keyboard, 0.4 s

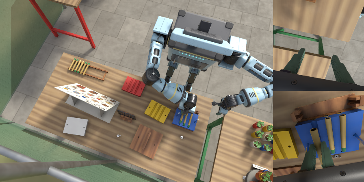R 306 1424 326, -7 98 -18, 94 0 -35, 14. L 573 1426 351, -1 100 0, 34 1 94, 62. Base. Camera 1540, -3 94 33, 100 3 0

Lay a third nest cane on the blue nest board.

R> a2 f32 w1 x14
